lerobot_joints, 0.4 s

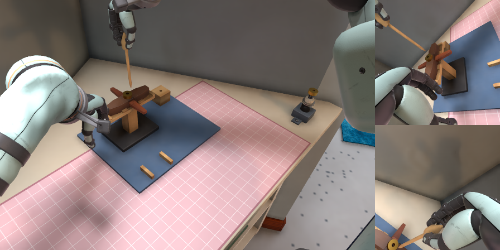R joints 139 37 -109 67 -96 72 -145, 658 -17 261, 0 0 -100, 100 5 0, 8, tips 13 27 104, 20 48 106, 5 49 105. L joints 84 58 -49 101 105 -82 37, 576 107 137, 0 0 -100, -68 74 0, 41, tips 13 -13 104, 18 -66 105, 4 -66 105. Torso joints 155. Camera 168 254 566, 52 -50 -69, -64 -77 7
{"right_j1.pos": 138.8, "right_j2.pos": 36.5, "right_j3.pos": -108.6, "right_j4.pos": 66.6, "right_j5.pos": -96.0, "right_j6.pos": 72.2, "right_j7.pos": -145.3, "right_grip.pos": 10, "right_thumb_x.pos": 13.0, "right_thumb_y.pos": 27.3, "right_thumb_z.pos": 104.2, "right_index_x.pos": 19.6, "right_index_y.pos": 48.2, "right_index_z.pos": 105.6, "right_middle_x.pos": 5.4, "right_middle_y.pos": 48.5, "right_middle_z.pos": 105.4, "left_j1.pos": 84.5, "left_j2.pos": 58.2, "left_j3.pos": -49.2, "left_j4.pos": 101.1, "left_j5.pos": 104.5, "left_j6.pos": -82.1, "left_j7.pos": 36.6, "left_grip.pos": 51, "left_thumb_x.pos": 12.7, "left_thumb_y.pos": -12.6, "left_thumb_z.pos": 104.1, "left_index_x.pos": 17.9, "left_index_y.pos": -66.2, "left_index_z.pos": 104.7, "left_middle_x.pos": 3.6, "left_middle_y.pos": -66.0, "left_middle_z.pos": 104.8, "t1.pos": 155.5}

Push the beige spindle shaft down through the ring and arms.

{"right_j1.pos": 138.7, "right_j2.pos": 36.0, "right_j3.pos": -108.5, "right_j4.pos": 67.3, "right_j5.pos": -96.4, "right_j6.pos": 71.8, "right_j7.pos": -143.8, "right_grip.pos": 0, "right_thumb_x.pos": 13.9, "right_thumb_y.pos": 40.7, "right_thumb_z.pos": 99.7, "right_index_x.pos": 18.2, "right_index_y.pos": 41.3, "right_index_z.pos": 103.2, "right_middle_x.pos": 4.4, "right_middle_y.pos": 42.5, "right_middle_z.pos": 102.6, "left_j1.pos": 84.5, "left_j2.pos": 58.2, "left_j3.pos": -49.2, "left_j4.pos": 101.1, "left_j5.pos": 104.5, "left_j6.pos": -82.1, "left_j7.pos": 36.6, "left_grip.pos": 51, "left_thumb_x.pos": 12.6, "left_thumb_y.pos": -13.0, "left_thumb_z.pos": 104.0, "left_index_x.pos": 18.1, "left_index_y.pos": -66.9, "left_index_z.pos": 104.9, "left_middle_x.pos": 3.6, "left_middle_y.pos": -66.1, "left_middle_z.pos": 104.8, "t1.pos": 155.5}
